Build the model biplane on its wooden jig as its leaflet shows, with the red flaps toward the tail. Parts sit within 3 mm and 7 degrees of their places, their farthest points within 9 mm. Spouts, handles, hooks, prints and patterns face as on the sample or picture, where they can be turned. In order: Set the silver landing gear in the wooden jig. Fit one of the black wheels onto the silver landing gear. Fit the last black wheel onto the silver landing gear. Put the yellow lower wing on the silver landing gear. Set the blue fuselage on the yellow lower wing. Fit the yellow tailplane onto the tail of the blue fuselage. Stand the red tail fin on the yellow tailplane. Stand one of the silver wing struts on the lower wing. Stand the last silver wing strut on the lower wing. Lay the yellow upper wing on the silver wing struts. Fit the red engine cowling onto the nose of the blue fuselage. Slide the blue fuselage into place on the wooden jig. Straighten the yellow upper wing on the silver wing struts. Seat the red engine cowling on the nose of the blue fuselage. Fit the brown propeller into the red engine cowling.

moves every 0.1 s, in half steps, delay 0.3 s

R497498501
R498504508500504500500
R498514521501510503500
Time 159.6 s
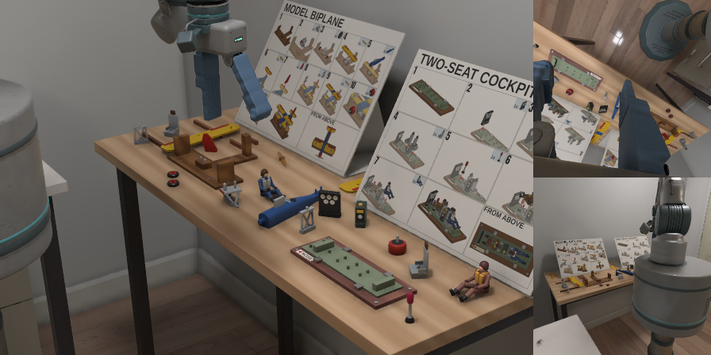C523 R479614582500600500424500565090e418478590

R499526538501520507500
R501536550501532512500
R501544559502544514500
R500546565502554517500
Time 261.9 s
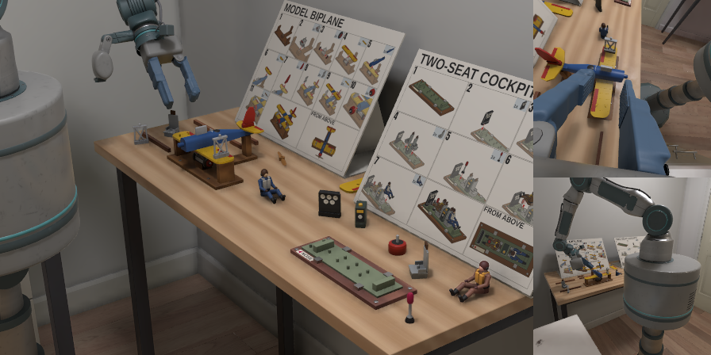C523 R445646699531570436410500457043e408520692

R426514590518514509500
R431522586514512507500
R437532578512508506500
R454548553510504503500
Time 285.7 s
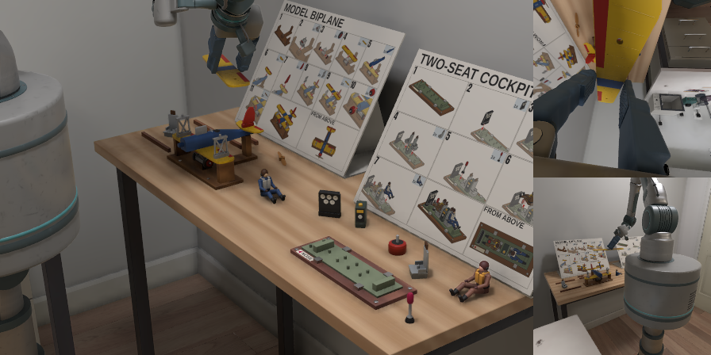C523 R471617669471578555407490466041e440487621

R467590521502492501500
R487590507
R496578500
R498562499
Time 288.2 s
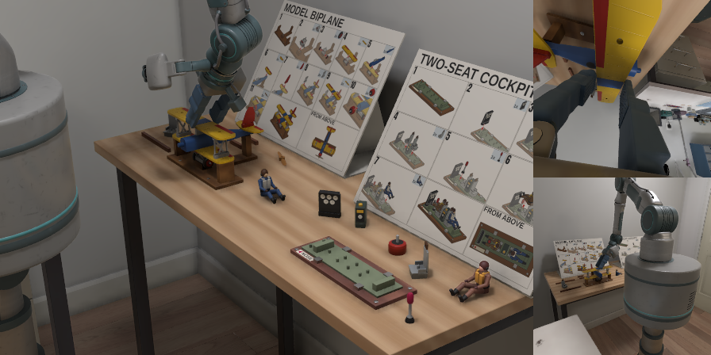C523 R459651685459579546418490444041e455512641

R496508500
R495512502
R495512502
hold
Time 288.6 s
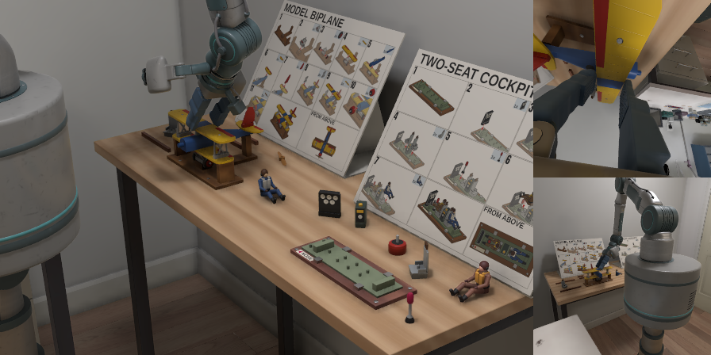C523 R459653685460578547417491445041e456513642

hold
R495506502
R496500500499500502511
R496498500
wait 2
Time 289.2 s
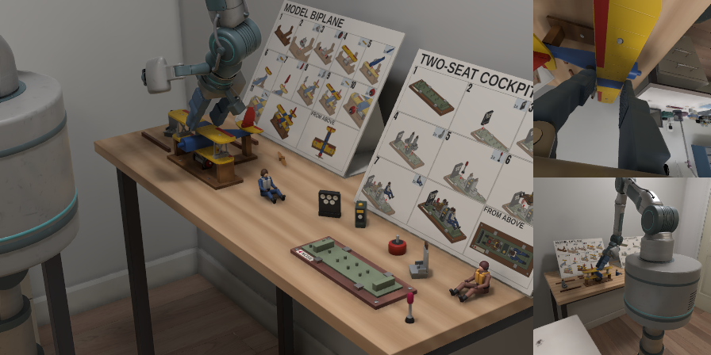C523 R459653685460579547417491445041e456513642

hold
hold
hold
hold
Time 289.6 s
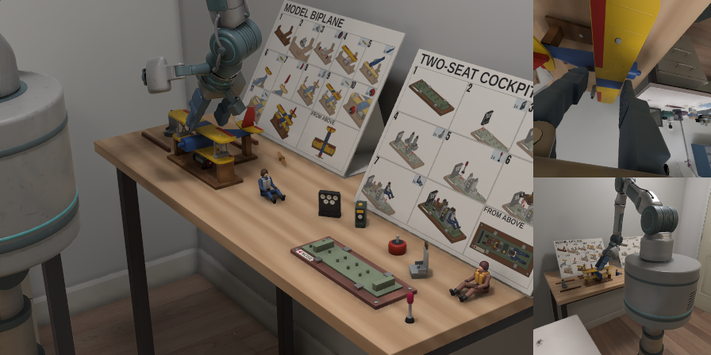C523 R459653685459578547417490445052e456513642

hold
R500498500
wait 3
R496494498
R496490495
R498482495
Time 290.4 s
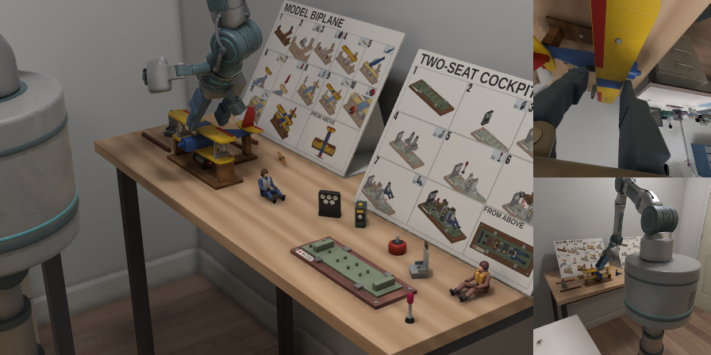C523 R459653685459578547417490445052e456513642

R502476492
R512472481498500499500
R525472470496500498500
R542484454491498495500
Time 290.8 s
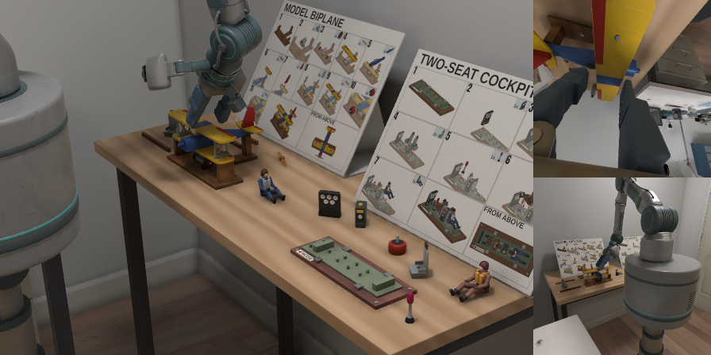C523 R459650684459578547417490445052e455512641

R556498439487496491500
R571508424480496487500
R577512416473496483500
R582516412466496478500
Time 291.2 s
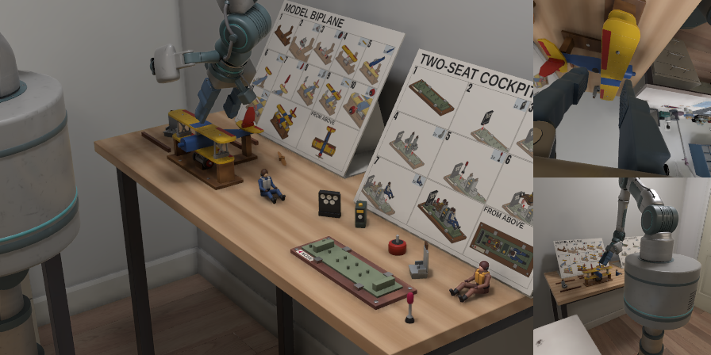C523 R466647676461581543417489445052e455508636

R584516408464494474490
R586516407460494473500
R586516407458494472500
R586516407457492471500
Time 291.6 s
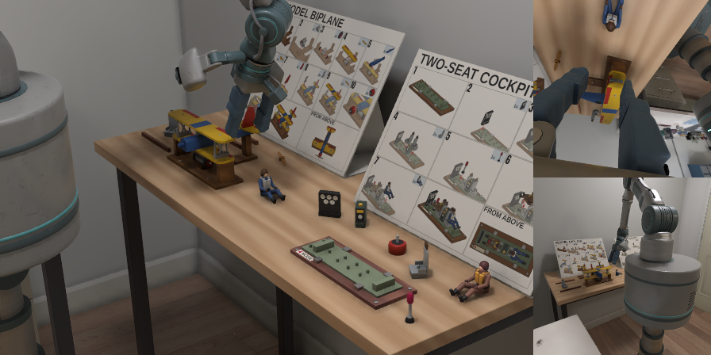C523 R483650659471592525417489445052e457508630

R586516407455492470500
R587516410455492470500
R586514412457492471500
R585514411457494471500
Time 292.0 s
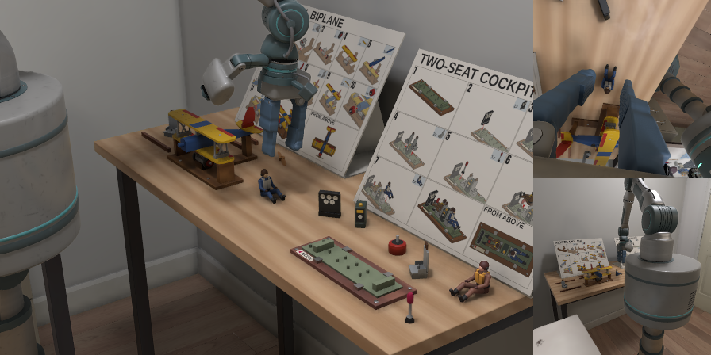C523 R502654638489599495418488444042e458510628

R585512409458494472500
R587512410460494473500
R585512409462494473500
R584514413465494477500
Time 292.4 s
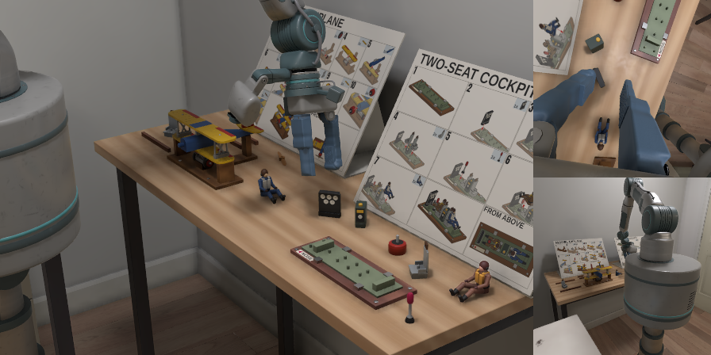C523 R520657619509593465418487445042e463517628

R578514419470494480500
R566516429477496484500
R553516442483496489500
R536520458490496493500
